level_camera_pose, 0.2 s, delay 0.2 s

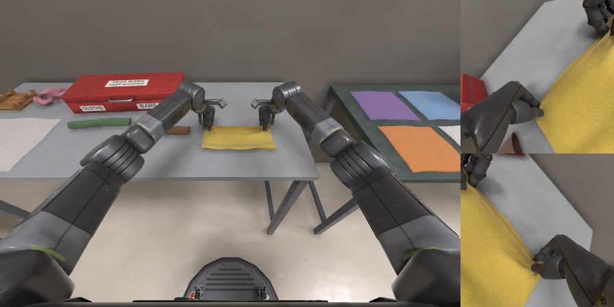R 149 517 578, 3 99 -13, -26 14 96, 0, tips 14 42 125, 20 53 126, 4 52 127, -13 47 122, -27 49 109. L -93 517 578, -3 99 -14, -26 -14 -96, 0, tips 16 -44 125, 18 -55 127, 4 -50 127, -12 -47 122, -28 -49 109. Base. Head 0 49. Camera 1396, 0 77 64, 100 0 0
R537629395503599487474514596000t500500500i500500500m500500500r500500500l500500500 L477629395497599486474486404000t500500500i500500500m500500500r500500500l500500500 B500500500 E500500

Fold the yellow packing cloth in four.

R537630398502600494474506596005t502495499i501503498m500504498r500509500l499508500 L478630398499600494474494404001t499504499i503502499m500496498r500493500l500493500
